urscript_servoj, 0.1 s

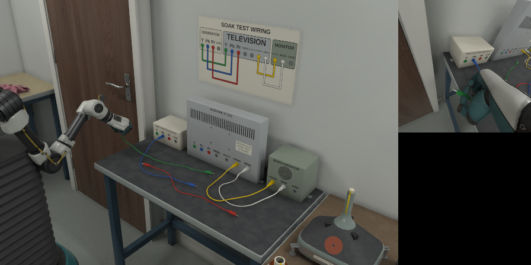R joints 24 -1 110 -19 -89 54, 546 -268 855, 30 23 -93, 61 -80 0, 1, tips 19 35 106, 18 55 109, 7 46 62, -10 43 55, -22 42 50. Torso joints 272. Base. Camera -684 -1502 1703, 75 48 -44, 54 -84 0
servoj([0.4130, -0.0198, 1.9183, -0.3236, -1.5504, 0.9397])
rq_move(253)
set_thumb([0.019, 0.035, 0.106])
set_index([0.018, 0.055, 0.109])
set_middle([0.007, 0.046, 0.062])
set_ring([-0.010, 0.043, 0.055])
set_little([-0.022, 0.042, 0.050])
set_torso([0.272])
set_base([0.000, 0.000, 0.0000])

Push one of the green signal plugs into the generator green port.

servoj([0.4151, -0.0178, 1.9127, -0.3217, -1.5487, 0.9414])
rq_move(255)
set_thumb([0.020, 0.045, 0.100])
set_index([0.022, 0.043, 0.101])
set_ring([-0.010, 0.044, 0.054])
set_base([0.004, -0.001, -0.0002])
